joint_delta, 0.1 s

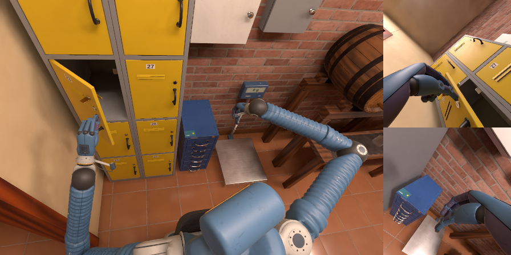R joints 113 60 -93 121 -110 78 -117, 678 -262 389, 0 0 -100, 100 0 0, 24, tips 14 22 145, 23 61 142, 6 61 142, -10 62 137. L joints 15 41 31 142 35 -27 21, 553 447 601, 99 -13 0, 0 6 -100, 0, tips 16 -30 144, 16 -55 142, 5 -35 80, -9 -31 70. Torso joints 256. Camera -3 223 1269, 58 -19 -79, -16 -98 12

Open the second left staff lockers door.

R500500500500500500500501t500500500i500500500m500500500r500500500 L454530477510480555442501t499498499i500504500m500500502r500501501
